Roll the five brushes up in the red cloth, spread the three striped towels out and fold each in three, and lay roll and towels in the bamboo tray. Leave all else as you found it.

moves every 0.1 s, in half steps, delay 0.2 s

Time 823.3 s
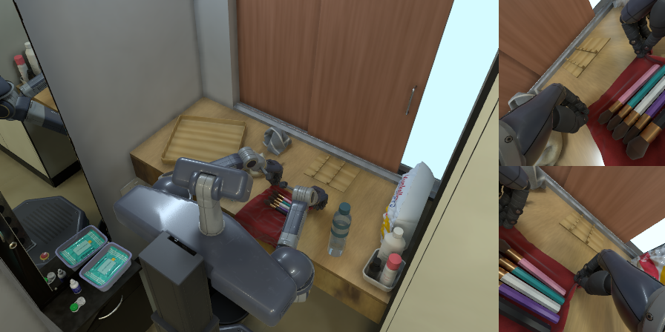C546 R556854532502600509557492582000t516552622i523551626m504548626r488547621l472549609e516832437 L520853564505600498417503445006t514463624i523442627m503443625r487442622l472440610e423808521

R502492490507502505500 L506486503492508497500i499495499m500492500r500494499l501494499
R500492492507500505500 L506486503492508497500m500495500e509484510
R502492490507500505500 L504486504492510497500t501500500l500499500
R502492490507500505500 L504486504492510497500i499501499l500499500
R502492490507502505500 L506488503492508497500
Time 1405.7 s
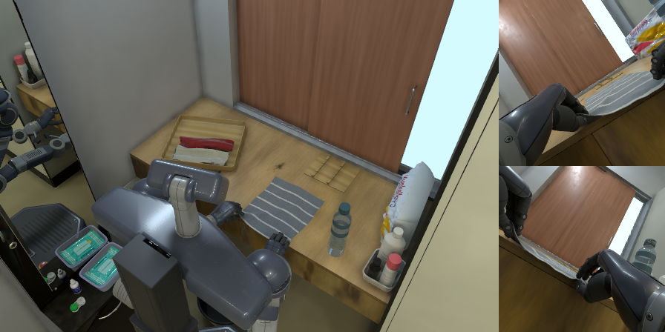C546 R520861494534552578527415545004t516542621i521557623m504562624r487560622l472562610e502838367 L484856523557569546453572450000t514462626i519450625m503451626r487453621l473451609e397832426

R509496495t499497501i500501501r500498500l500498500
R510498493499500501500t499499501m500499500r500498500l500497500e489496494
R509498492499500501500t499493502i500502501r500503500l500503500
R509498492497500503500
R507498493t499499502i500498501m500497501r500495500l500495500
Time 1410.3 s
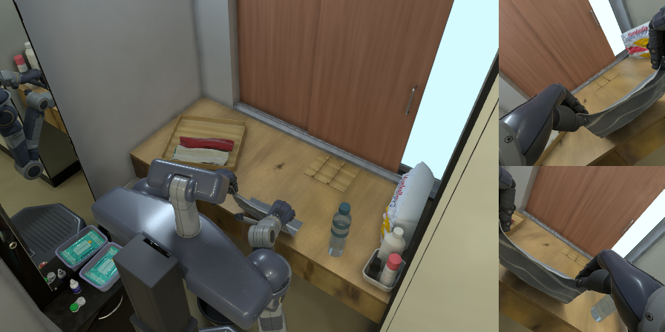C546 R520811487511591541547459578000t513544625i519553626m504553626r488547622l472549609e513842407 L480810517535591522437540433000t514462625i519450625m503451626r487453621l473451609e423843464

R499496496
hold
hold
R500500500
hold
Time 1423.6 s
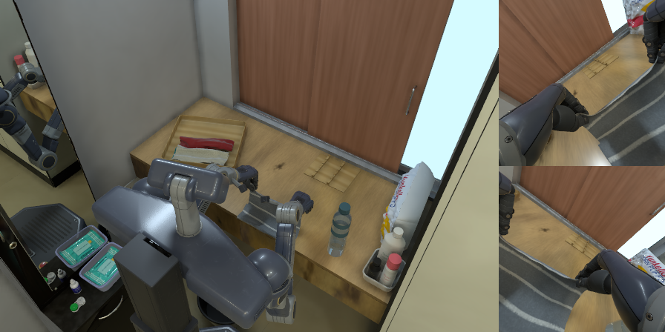C546 R539835513504596529549473583000t513544625i519553626m504553626r488547622l472549609e518840413 L498837542525596511433525430000t514462625i519450625m503451626r487453621l473451609e427841472

R500514497509500495500 L496516496507498493500
R497514494510500493500 L495514491510500491500
R493514490515500492500 L493512490513502488500
R489514485516500491500 L489512485513502488500
R488514481516500491500 L487512482513500488500
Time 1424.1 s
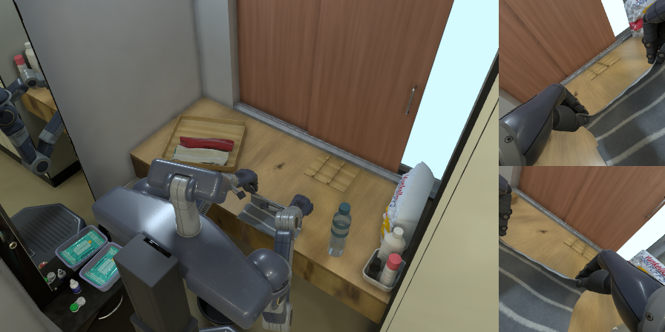C546 R539839513508593536548465581000t513544625i519553626m504553626r488547622l472549609e515841407 L498841541531594518435534432000t514462625i519450625m503451626r487453621l473451609e423843464

R486516478516500491500 L486514478512500486500
R484516477516500491500 L484514477512500486500
R483516478516500491500 L483514478513500488500
R481518476516502491500 L481514476513500488500
R484518477515502492500 L484514477512500489500
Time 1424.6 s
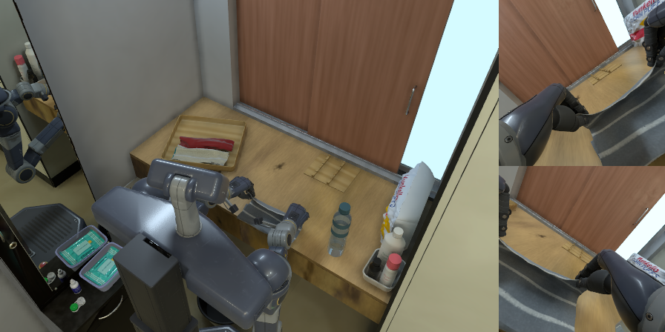C546 R536843509516586549544449574000t513544625i519552626m504553626r488547622l472549609e506843392 L495844537542586528440550438000t514462625i519450625m503451626r487453621l473451609e416842448

R484516479510500493500 L486514478509500492500
R487514480509500495500 L485514481506500492500
R488514481509500495500 L485514481506500492500
R488514481510500493500 L488514481509500492500e482486471
R485514481510500493500 L488514481509500492500
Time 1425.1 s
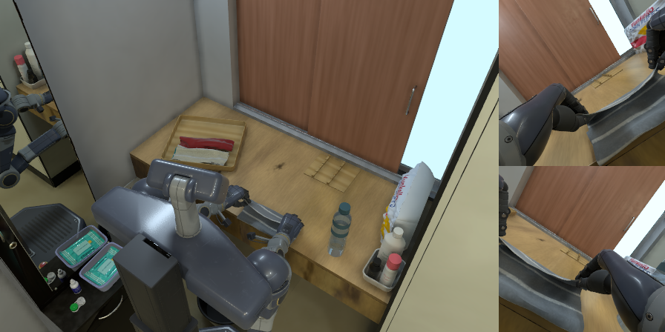C546 R532848503523577559540437567000t513544625i519552626m504553626r488547622l472549609e497841378 L490848531550578537446562443000t514462625i519450625m503451626r487453621l473451609e409838433

R487514482507500496500 L487512482506500495500
R487514482506500497500 L487514482504500496500
R490514482507500496500e465488483 L487514482506500495500
R488514484507500496500e468488486 L487514482
R487514485 L487514485503500497500
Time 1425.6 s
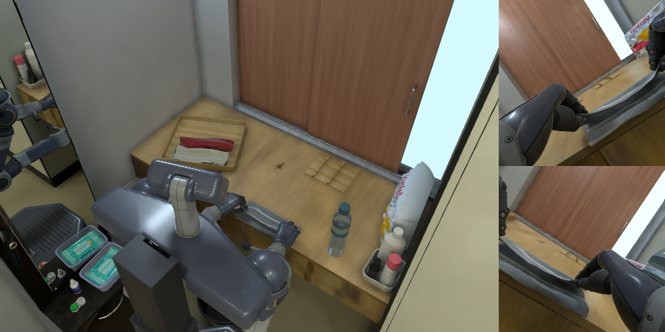C546 R528852498526572565537431562000t513544625i519552626m504553626r488547622l472549609e488837372 L487852527555573542450568447000t514462625i519450625m503451626r487453621l473451609e401834429

R489512485 L491512487501500499500
R495506491 L495506491
hold
hold
hold
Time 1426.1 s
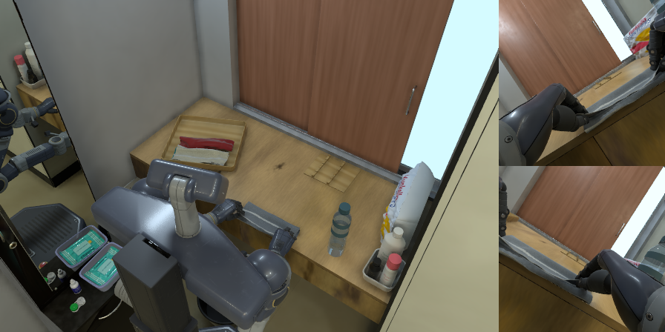C546 R526855496527570567536429560000t513544625i519552626m504553626r488547622l472549609e485836370 L484855524555571543451570449000t514462625i519450625m503451626r487453621l473451609e398832427

hold
hold
hold
L500496497
hold
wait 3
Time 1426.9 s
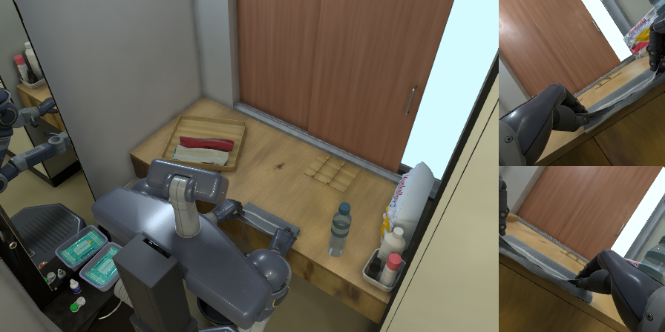C546 R526855496527570566536429560000t513544625i519552626m504553626r488547622l472549609e485836370 L485854524556571543451570449000t514462625i519450625m503451626r487453621l473451609e398832427

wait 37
R497500497 L497500497
R496500493 L496500493
R493500490 L495500491
R495500491 L495500491t504470487
R499500493494502503500t504521492i501488495m501495497r500503500l499503501e492498500 L498500491496500504500t503478491i501510496m502504497r500496501l499497500
R499498496490500507500t503503497i502500498m500503498r499510501l499507500e486498505 L499498493491500508500t502494497i502498500m501495499r500490501l498491501
R499494499490500507500t502489499i501508499m500508499r500516502l500513500 L500494497491498508500t501505499i502489501m501489500r500491499l499487501
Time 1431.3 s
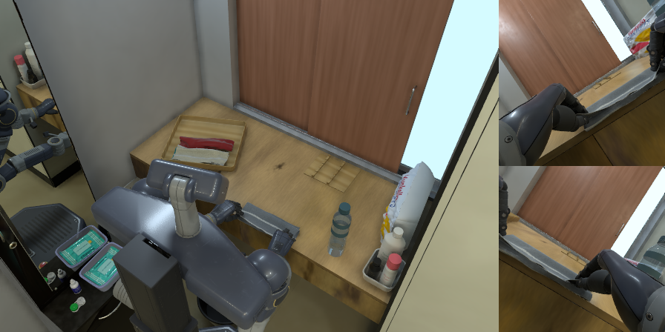C546 R525855494527570566537429561000t513544625i519552626m504553626r488547622l472549609e484835368 L483855522555571543450570448000t514462625i519450625m503451626r487453621l473451609e397831426

R499494499490500507500t501488499i500511500m500508499r500511500l500510500 L499494499491496508500t500507499i500491499m500489499r500489500l500491500
R499498499484500509500t502487499i499508499 L500494497487498512500t500509500i500489499r500493500l500495499
R499498499478500512500t500496500i500502500m500501500r500500499l501502500 L501496499481500517500t500502500i500498499m500500499r500498500l501499499
R497498500477498513500t500498500i500500499m500501500r500502499l501503500 L500498500481500517500t500502500i500498500m500499500r500497500l501496499
R494498500480498513500t500498500i500502500m500503500r500504500l501506500 L496500498484500518500t500502500i500499500m500498500r500497500l501495500
